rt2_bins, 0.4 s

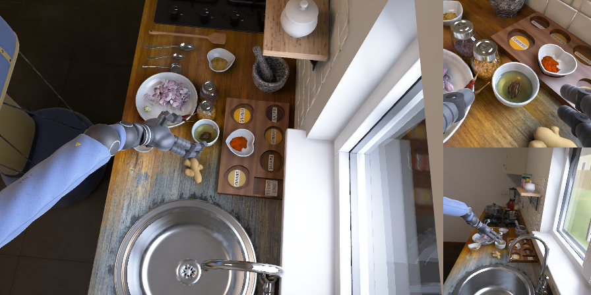R 816 -156 1013, 58 39 -72, 64 -76 12, 110, tips 0 -67 177, 15 65 178, -15 65 178. Base. Camera 944 -640 2214, -1 35 -94, 100 9 2

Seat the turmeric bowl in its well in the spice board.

0 45 123 129 130 124 119 71 128 128 128 128 128 128 128 128 128 128 128 128
